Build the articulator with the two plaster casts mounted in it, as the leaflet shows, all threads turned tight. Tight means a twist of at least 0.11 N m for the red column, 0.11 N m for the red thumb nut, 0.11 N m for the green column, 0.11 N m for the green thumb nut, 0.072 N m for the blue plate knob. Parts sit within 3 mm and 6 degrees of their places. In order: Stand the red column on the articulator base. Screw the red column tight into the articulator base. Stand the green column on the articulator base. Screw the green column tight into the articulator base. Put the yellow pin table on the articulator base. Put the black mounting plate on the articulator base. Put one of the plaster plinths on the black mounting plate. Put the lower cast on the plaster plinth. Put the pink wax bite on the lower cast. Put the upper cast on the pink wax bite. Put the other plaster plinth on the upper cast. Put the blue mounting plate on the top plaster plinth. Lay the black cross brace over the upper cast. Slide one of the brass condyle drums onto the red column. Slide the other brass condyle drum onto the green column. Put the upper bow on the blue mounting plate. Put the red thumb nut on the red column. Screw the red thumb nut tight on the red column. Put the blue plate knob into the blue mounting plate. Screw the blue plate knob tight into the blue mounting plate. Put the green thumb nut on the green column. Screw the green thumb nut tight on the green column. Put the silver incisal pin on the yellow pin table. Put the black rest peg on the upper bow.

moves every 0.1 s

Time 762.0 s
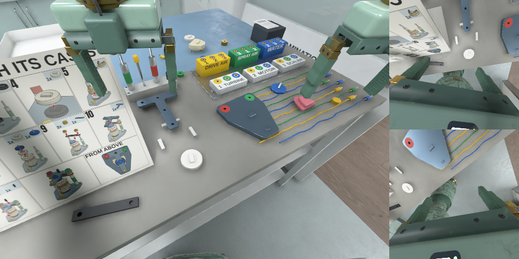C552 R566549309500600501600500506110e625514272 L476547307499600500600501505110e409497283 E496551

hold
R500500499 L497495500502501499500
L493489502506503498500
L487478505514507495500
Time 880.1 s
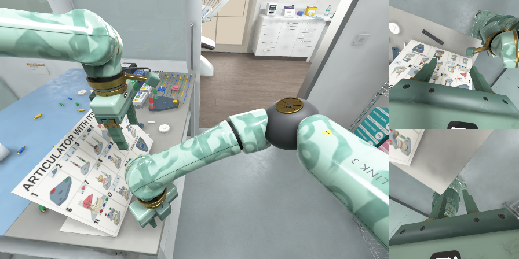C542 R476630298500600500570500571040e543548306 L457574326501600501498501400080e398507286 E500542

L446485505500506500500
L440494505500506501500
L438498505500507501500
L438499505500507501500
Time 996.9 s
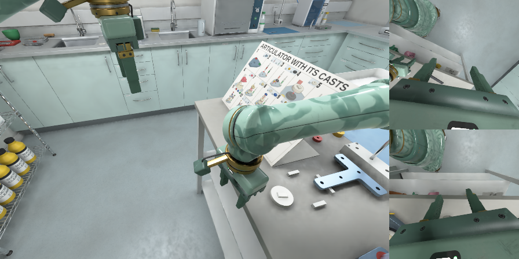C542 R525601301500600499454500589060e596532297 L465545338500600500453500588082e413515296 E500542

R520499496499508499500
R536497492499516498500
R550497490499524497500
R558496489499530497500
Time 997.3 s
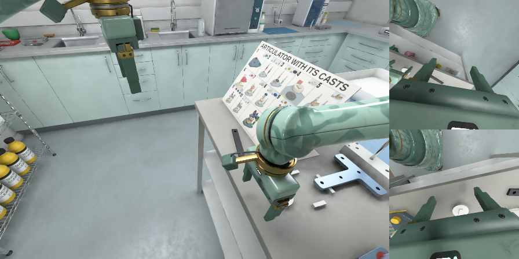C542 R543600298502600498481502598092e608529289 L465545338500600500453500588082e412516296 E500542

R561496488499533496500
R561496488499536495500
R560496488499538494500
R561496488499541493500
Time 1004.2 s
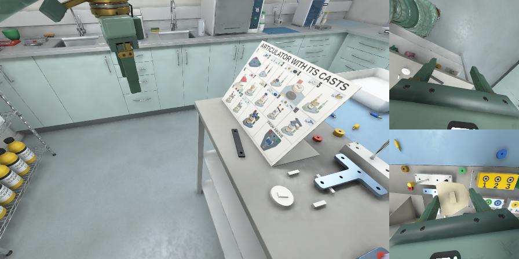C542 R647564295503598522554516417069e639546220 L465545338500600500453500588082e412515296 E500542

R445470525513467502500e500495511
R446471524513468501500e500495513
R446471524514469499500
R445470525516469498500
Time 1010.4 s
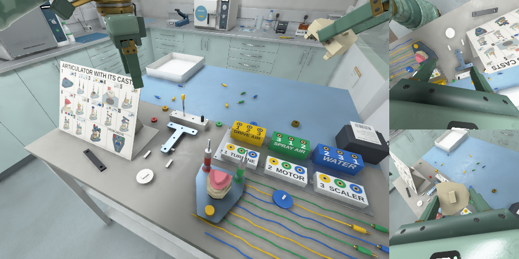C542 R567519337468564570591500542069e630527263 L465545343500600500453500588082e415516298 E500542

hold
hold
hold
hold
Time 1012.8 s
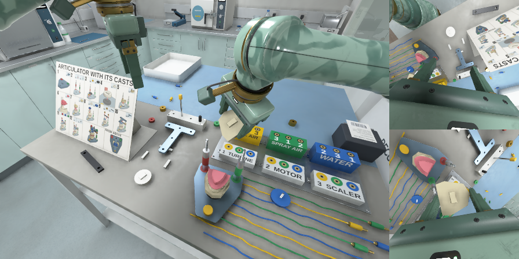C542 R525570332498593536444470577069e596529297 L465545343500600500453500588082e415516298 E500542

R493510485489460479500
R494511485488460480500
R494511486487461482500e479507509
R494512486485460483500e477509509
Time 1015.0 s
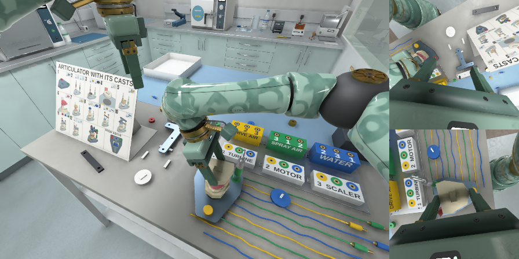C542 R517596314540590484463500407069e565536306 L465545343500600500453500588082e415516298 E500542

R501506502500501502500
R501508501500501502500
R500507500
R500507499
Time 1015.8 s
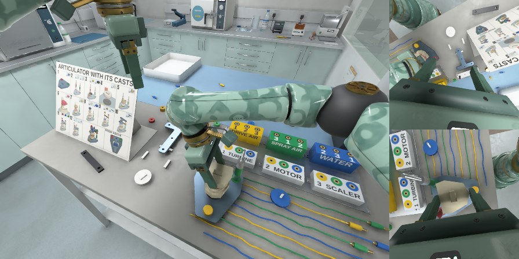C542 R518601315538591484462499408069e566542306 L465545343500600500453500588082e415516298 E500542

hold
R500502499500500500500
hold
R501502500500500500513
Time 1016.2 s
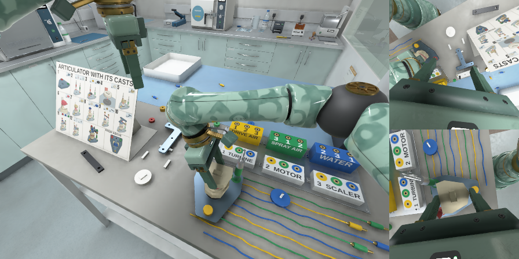C542 R518601315538591484462500408069e566542306 L465545343500600500453500588082e415516298 E500542

hold
R500500499
hold
hold
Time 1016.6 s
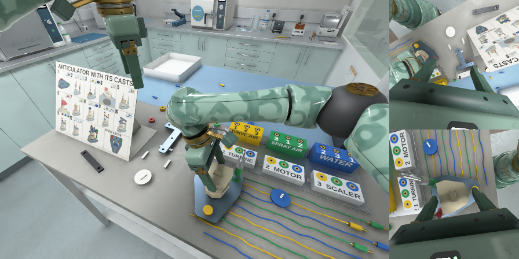C542 R518602315538591484462500408082e566542306 L465545343500600500453500588082e415516298 E500542

hold
hold
R500491500 L499508497500499500500
R501480500500500501500 L497519495500497500500
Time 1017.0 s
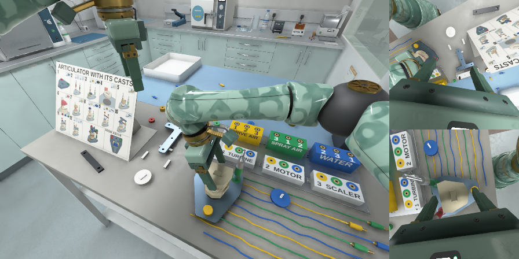C542 R518599315538591484462499408082e566541306 L464548343500600500452500588082e414517298 E500542

R506466501502500505500 L495536491500493500500
R514457503504500510500 L494549488500489500500
R528458506506500516500 L494557486500486500500
R539465508508500519500 L493560485500484500500
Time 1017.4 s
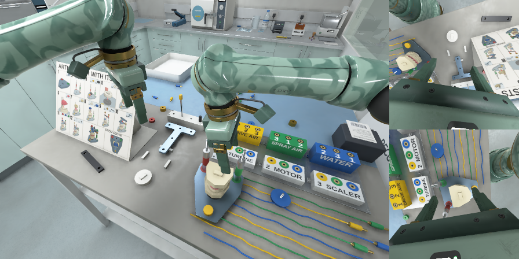C542 R527582317520598492462500407082e581532303 L462570338500600500437500578082e406530298 E500542

R543474509507500518500 L493561485500483500500
R539482508505501515500 L493560486500483500500
R527489505503500509500 L492560486500484500500
R517494503502500504500 L491560486500485500500
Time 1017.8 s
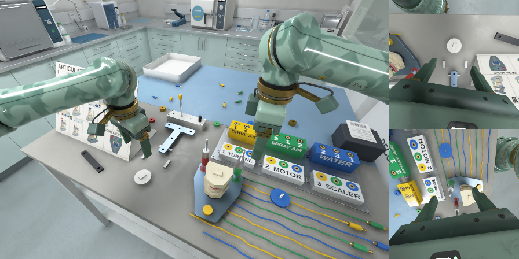C542 R541575320501600499462500407082e604536293 L458597331500600500420500560082e398546294 E500542

R507497501 L493553488500488500500
R502499500 L495545491500491500500
R500500500500500500500 L497532494500495500500
L499520497
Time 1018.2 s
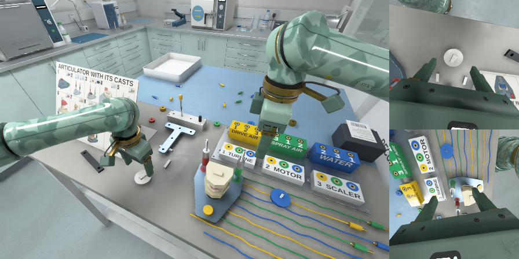C542 R542575320500600500462500407082e607537292 L457615328500600500413500550082e395558291 E500542

L500509499
hold
L500499500
hold
hold
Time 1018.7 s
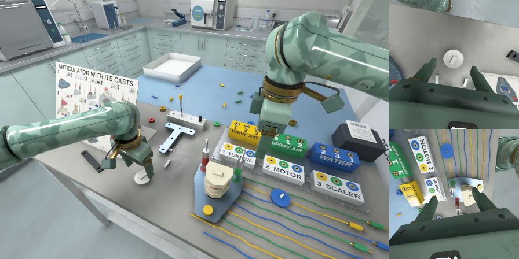C542 R542575320500600500462500407082e606537292 L457617328500600500413500550082e396559290 E500542

L501506500
L501514500
L501520499
L500523499
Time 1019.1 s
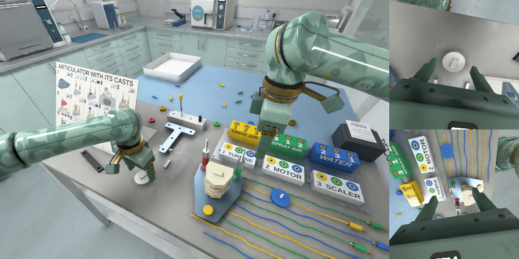C542 R542575320500600500462500407082e606537292 L457623328500600500413500550082e396562290 E500542

L500519499
L500511500
L500505500
hold
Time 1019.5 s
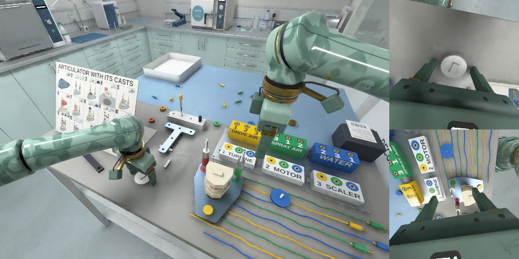C542 R542575320500600500462500407082e606537292 L457628328500600500413500550082e397566289 E500542

L500500499
L500500499500500500470
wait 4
L500499500500500500492
hold
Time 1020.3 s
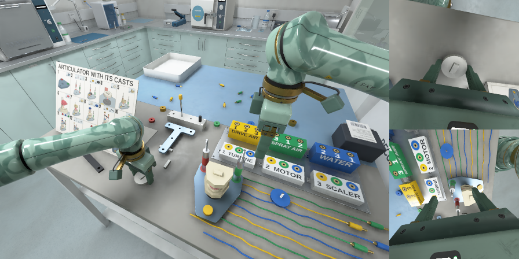C542 R542575320500600500462500407082e606537292 L457628328500600500413500550057e397566289 E500542

hold
hold
R508499503 L501491499
R518499507 L501479499500502500500
R533500514 L505463499500509500500
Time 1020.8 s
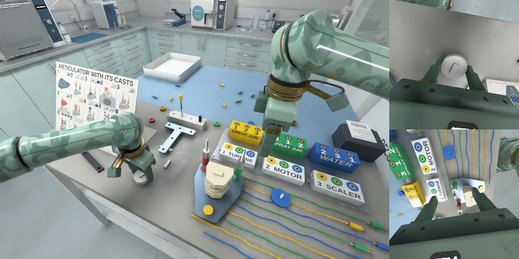C542 R546574322500600500462500407082e609537290 L457624328500600500414500551057e397563290 E500542

R544500520 L511451498500516500500
R546500520 L521447495500522500500
R541500518 L532450492500525500500
R530500513 L542458490500528500500
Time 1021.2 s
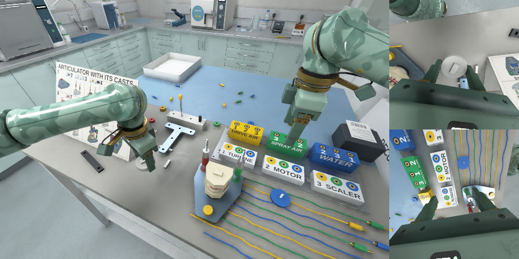C542 R565575330500600499462499407082e616540284 L466602326500600501434500575057e401552295 E500542

R518499508 L551469489499529500500
R508499503 L557481487499529500500
L559489486500528500500
L560494486500527499500
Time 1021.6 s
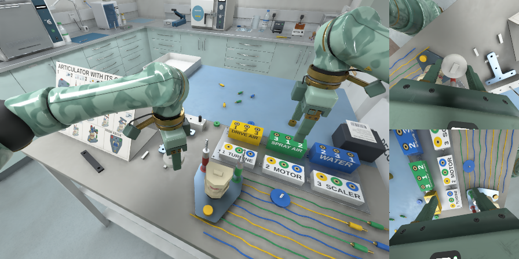C542 R570575332500600499462500407082e618540283 L490593321499600500473500596057e421547304 E500542

L558498486500525499500
L554500487501521499500
L545501489501516499500
L528504493500509499500
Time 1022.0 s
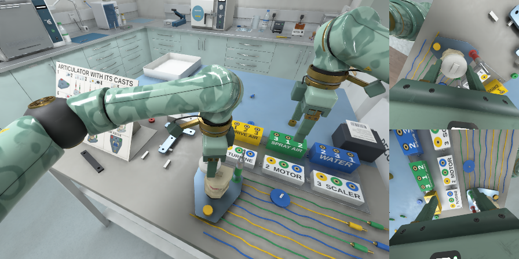C542 R570575332500600500462500407082e617540283 L513593315499600500505500600057e443548307 E500542

L513507497500503499500
hold
L500502500500500500500
hold
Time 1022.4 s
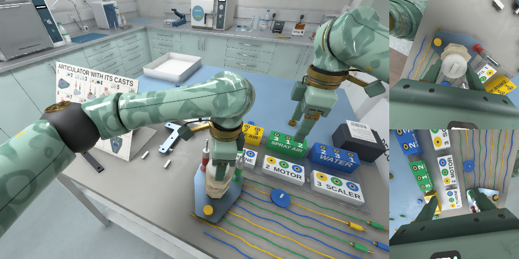C542 R570574332500600500462500407082e618540283 L517595315500600500508500600057e446550306 E500542

hold
hold
hold
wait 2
L501503499500504500500
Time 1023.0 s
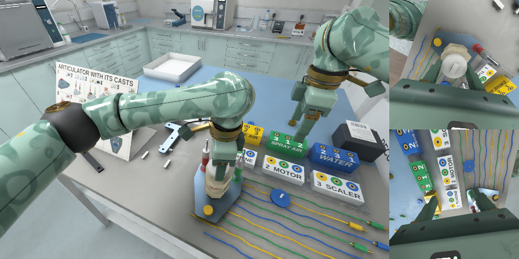C542 R570575332500600500462500407082e618540283 L517595315500600500508500600057e446550306 E500542

L502507498500507500500
L501508498500506500500
L500508499500503500500
L500506499
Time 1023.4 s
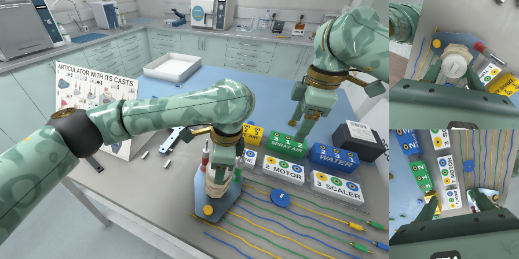C542 R570575332500600500462500407082e618540283 L517598314499600500516500599057e447554306 E500542

L500504499
hold
L500500500
hold
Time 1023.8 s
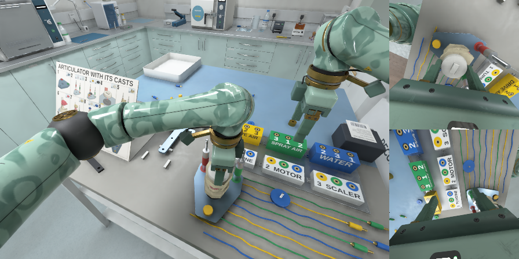C542 R570574332500600500462500407082e618540283 L517599315499600500516500599057e447555306 E500542

hold
R500500500 L500500499500500500513
hold
hold
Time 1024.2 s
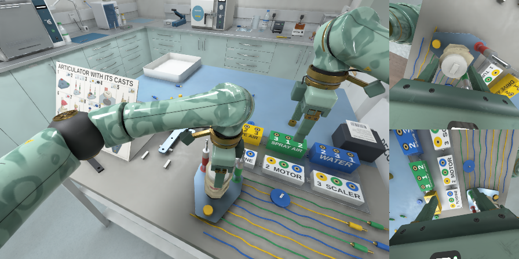C542 R570575332500600500462500407082e618540283 L517599314499600500516500599070e447555306 E500542

hold
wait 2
R499507494500505500497 L500490500
R499517487500512500500 L500481500
R499530479500525500500 L500480499
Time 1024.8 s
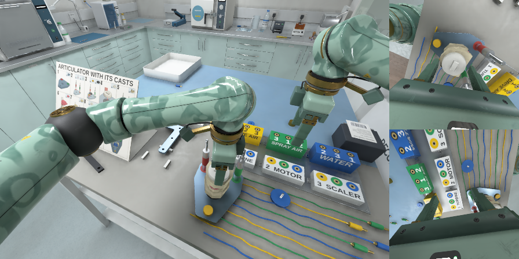C542 R570578330500600500454500411079e619542281 L517596315499600500516500599070e447552306 E500542

R498541471500538500500 L500483499
R498546468500546500500 L500490499
R497546468500547500500
R497545471500543500500
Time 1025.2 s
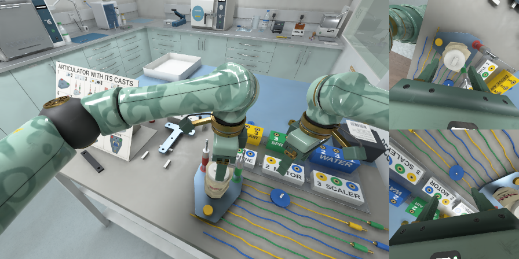C542 R569598317500600500410500457079e625549273 L517591314499600500516500599070e447548307 E500542

R498540478500534500500
R499530487500520500500
R499519495500508500500
R500509498
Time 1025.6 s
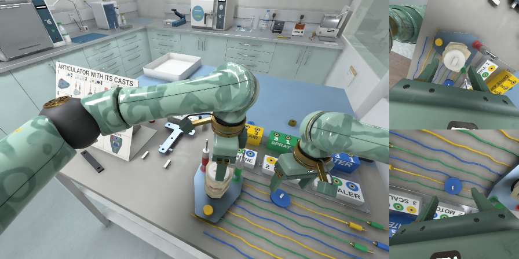C542 R568612311500600500400500490079e627554269 L517591314499600500516500599070e447548307 E500542

hold
R500499500500500500500 L500499500
hold
hold
hold
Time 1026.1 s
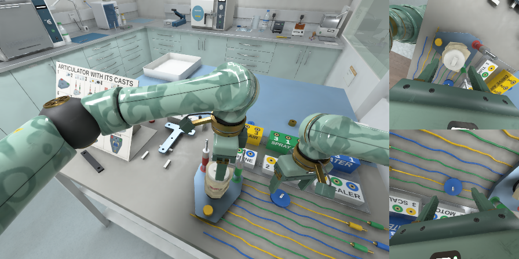C542 R568613311500600500400500491079e627554269 L517591314499600500516500599070e447548306 E500542

R501505501
R502512502
R501518501
R501522500
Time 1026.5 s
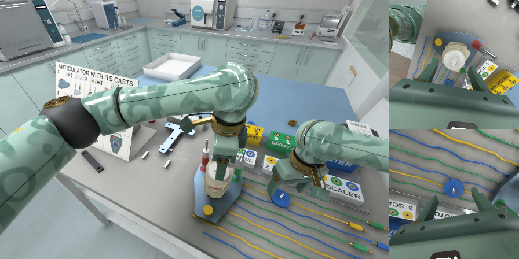C542 R569619311500600499400500491079e627556269 L517591314499600500516500599070e447548306 E500542

R500523500
R499521500
R500515500
R500510499
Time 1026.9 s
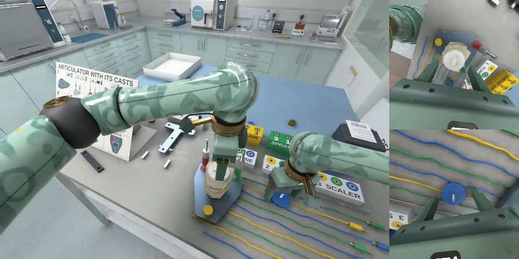C542 R569628311500600499400500491079e626561269 L517591314499600500516500599070e447548306 E500542

hold
R500501499
hold
R500499500500500500472
hold
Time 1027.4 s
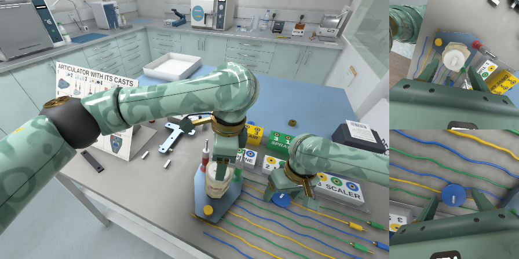C542 R569628311500600500400500490078e626561269 L517591315499600500516500599070e447548306 E500542

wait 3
R500500499500500500493
hold
hold
L497497499500494498510
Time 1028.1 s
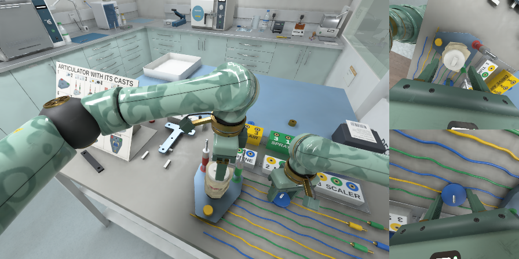C542 R569628311500600500400500490056e626561269 L517591314500600500515500599070e447548306 E500542

L494494498500485496500
R499500500 L491490498499473494500
R499498500 L489487498497463491500
R499492500500501501500 L488486498495457490500
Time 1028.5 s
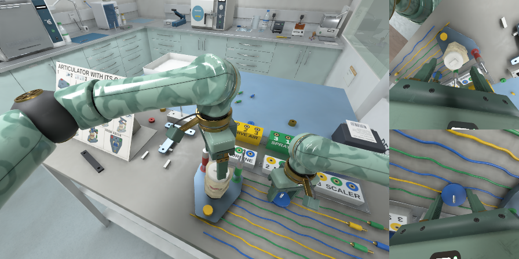C542 R569628311500600499400500491056e625561269 L513586314511599500469504595080e438545307 E500542

R497483500500502502500 L488487498494455490500e469494498
R485471499500508506500 L490488497492455489500
R471461499499514512500 L491488498489454489500
R461458498497519516500 L490488499487456490500
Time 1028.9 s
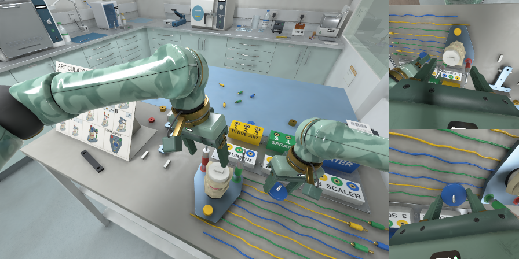C542 R560614311487599500401487506056e626557269 L509581313528596500418524552080e425542305 E500542

R455458498495522520500 L490488498485456489500
R453458498493524522500 L491488498484456489500
R453458498491525523500 L491488498482458490500
R453458499489524523500 L491488498480459490500
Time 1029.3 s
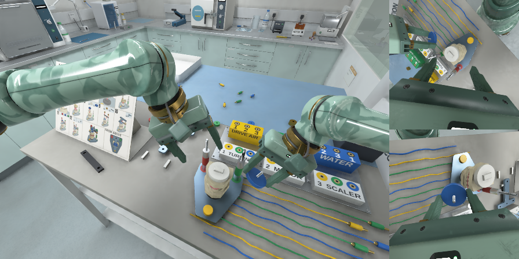C542 R539595310455589500419460543056e625554272 L505575312544590500411543484080e412539302 E500542

R454458499487523523500 L491488498479459489500
R454456499485521522500 L490488498477460489500
R455456498485518521500 L490487498475462489500
R459461499487514518500 L489486498473463489500
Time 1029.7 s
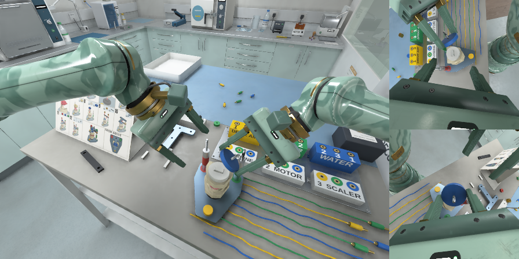C542 R520576310429571500452452573056e622553277 L500570311558581500448537423080e401538296 E500542

R466468499489510514500 L488486498472465490500
R476476499493507509500 L488486498473468491500
R486486499496504505500 L489487497477474492500
R494493499 L492490498484482494500
